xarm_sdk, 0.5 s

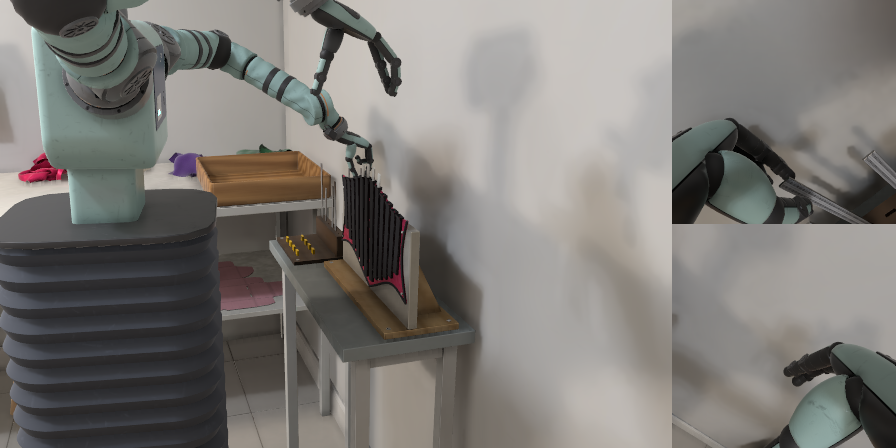R 359 -334 483, 0 0 -100, 100 0 0, 81, tips 13 -10 103, 18 89 104, 3 90 105. L 511 440 190, 9 2 -100, -97 -24 -9, 9, tips 13 -24 104, 13 -55 106, 6 -37 63. Base. Camera 201 -1249 581, 14 95 -29, 99 -15 0
right.set_servo_cartesian([358.6, -334.1, 483.4, -179.9, -0.1, 90.0])
right.set_gripper_position(850)
right.move_thumb(12.6, -10.4, 103.3)
right.move_index(17.8, 89.0, 104.3)
right.move_middle(3.4, 89.6, 105.3)
left.set_servo_cartesian([511.4, 439.6, 190.0, -174.9, -0.1, -75.8])
left.set_gripper_position(96)
left.move_thumb(13.1, -24.0, 104.5)
left.move_index(12.8, -54.7, 105.7)
left.move_middle(5.6, -36.7, 62.5)
base.move(0.0, 0.0, 0.0)

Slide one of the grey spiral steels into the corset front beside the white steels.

right.set_servo_cartesian([358.8, -334.0, 483.4, -179.9, -0.1, 90.0])
right.move_thumb(12.6, -10.3, 103.3)
left.set_servo_cartesian([511.5, 439.7, 190.0, -174.9, -0.1, -75.8])
left.set_gripper_position(0)
left.move_thumb(12.6, -33.3, 104.5)
left.move_index(14.2, -42.6, 105.0)
left.move_middle(5.6, -36.7, 62.0)
base.move(0.0, -0.1, 0.0)
